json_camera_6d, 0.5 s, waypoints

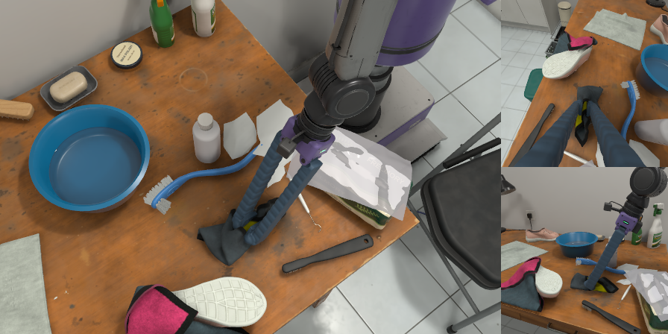R 0 124 1182, -35 63 69, -63 -71 32, 10. Camera 1153, 3 -43 -90
{"arm": {"position": [0.000, 0.124, 1.182], "rotation": [-0.690, 0.326, -0.646, -0.632, -0.707, 0.317], "gripper": 0.010}}

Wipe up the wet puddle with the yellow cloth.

{"arm": {"position": [-0.015, 0.081, 1.110], "rotation": [-0.690, 0.307, -0.655, -0.619, -0.719, 0.316], "gripper": 0.005}}
